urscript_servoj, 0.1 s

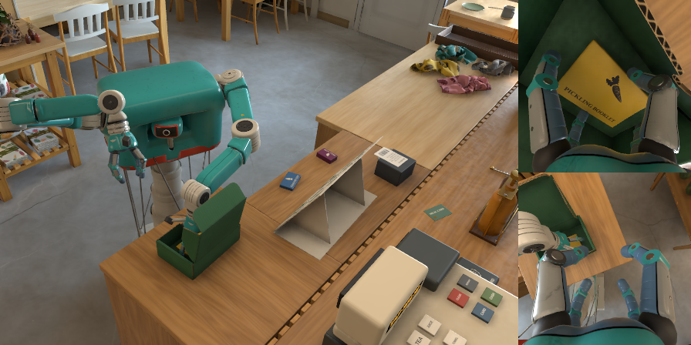R joints 114 78 -74 126 -84 86 30, 426 -232 1109, 50 -1 -87, -62 -70 -35, 63, tips 0 -38 123, 38 0 123, 0 38 123, -38 0 123. L joints 93 5 -82 52 -88 80 -91, 501 -62 824, 0 0 -100, -91 -42 0, 80, tips 0 48 123, 77 0 121, 0 -45 123, -85 0 117. Torso joints 374. Base. Camera 1486 -434 1973, -67 40 -63, 47 88 5
servoj([1.9811, 1.3601, -1.2899, 2.1991, -1.4692, 1.5027, 0.5230]) # right
rq_move(128) # right
set_thumb([0.000, -0.038, 0.123]) # right
set_index([0.038, 0.000, 0.123]) # right
set_middle([0.000, 0.038, 0.123]) # right
set_ring([-0.038, 0.000, 0.123]) # right
servoj([1.6202, 0.0905, -1.4382, 0.9085, -1.5307, 1.4026, -1.5853]) # left
rq_move(92) # left
set_thumb([0.000, 0.048, 0.123]) # left
set_index([0.077, 0.000, 0.121]) # left
set_middle([0.000, -0.045, 0.123]) # left
set_ring([-0.085, 0.000, 0.117]) # left
set_torso([0.374])
set_base([0.000, 0.000, 0.0000])

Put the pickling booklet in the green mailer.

set_index([0.039, 0.000, 0.123]) # right
servoj([1.6123, 0.0844, -1.4427, 0.9012, -1.5349, 1.3953, -1.5878]) # left
rq_move(122) # left
set_thumb([0.000, 0.042, 0.123]) # left
set_middle([0.000, -0.035, 0.122]) # left
set_ring([-0.085, 0.000, 0.118]) # left
set_base([0.000, 0.000, -0.0005])
